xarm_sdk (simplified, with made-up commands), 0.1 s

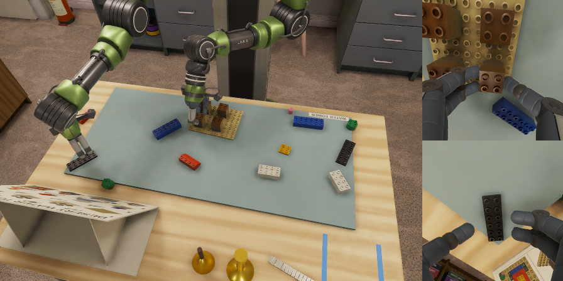R 632 -378 64, 0 0 -100, 64 77 0, 43, tips 0 -30 129, 12 29 131, -12 30 130. L 432 -55 55, -4 -2 -100, 100 -9 -4, 27, tips 0 21 144, 12 -24 146, -12 -23 146. Base. Camera 1065 198 816, -57 -20 -80, -24 97 -6
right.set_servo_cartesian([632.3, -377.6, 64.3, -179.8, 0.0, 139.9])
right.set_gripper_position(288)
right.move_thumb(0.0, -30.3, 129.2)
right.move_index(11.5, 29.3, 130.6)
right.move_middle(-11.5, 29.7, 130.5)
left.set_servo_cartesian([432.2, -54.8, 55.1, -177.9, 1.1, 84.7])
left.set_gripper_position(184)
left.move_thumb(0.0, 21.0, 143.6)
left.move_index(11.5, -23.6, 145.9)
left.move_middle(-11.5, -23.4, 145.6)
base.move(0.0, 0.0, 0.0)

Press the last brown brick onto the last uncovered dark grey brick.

right.set_servo_cartesian([648.7, -389.7, 65.2, -180.2, -0.4, 139.9])
right.set_gripper_position(290)
right.move_thumb(0.0, -30.4, 129.1)
right.move_index(11.5, 29.1, 130.5)
right.move_middle(-11.5, 29.9, 130.1)
left.set_servo_cartesian([431.6, -53.9, 55.2, -178.0, 1.0, 84.7])
left.set_gripper_position(209)
left.move_thumb(0.0, 22.8, 143.6)
left.move_index(11.5, -26.6, 145.9)
left.move_middle(-11.5, -26.5, 145.6)
base.move(-0.1, 0.0, 0.0)
